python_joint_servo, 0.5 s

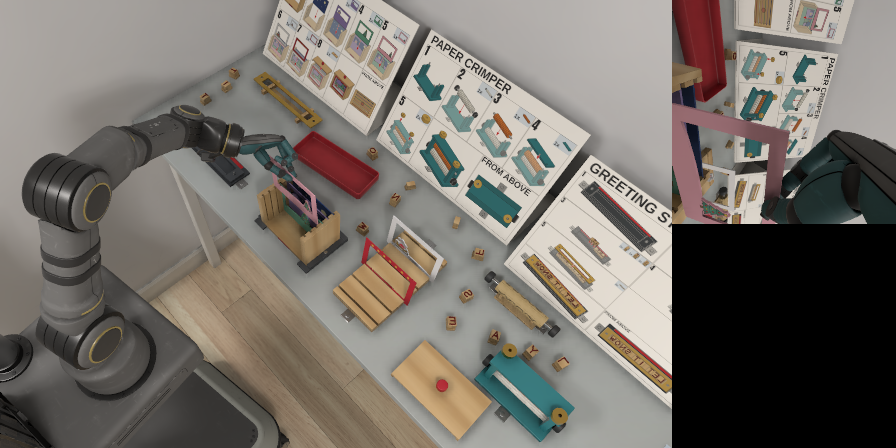R joints -7 18 12 109 -83 65 59, 515 -49 218, -7 -82 -57, 98 -16 11, 0, tips 13 32 105, 14 44 106, 6 37 60. Torso joints 542. Base. Camera 55 -513 1079, 42 32 -85, 61 -79 1
arm.servo_j([-0.124, 0.309, 0.203, 1.907, -1.450, 1.139, 1.029])
arm.gripper.move(0.000)
arm.move_thumb(0.013, 0.032, 0.105)
arm.move_index(0.014, 0.044, 0.106)
arm.move_middle(0.006, 0.037, 0.060)
torso.move(0.542)
base.move(0.000, 0.000, 0.000)

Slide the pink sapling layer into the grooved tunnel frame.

arm.servo_j([-0.131, 0.331, 0.201, 1.916, -1.464, 1.136, 1.062])
arm.move_thumb(0.013, 0.035, 0.104)
arm.move_index(0.014, 0.041, 0.105)
arm.move_middle(0.005, 0.037, 0.060)
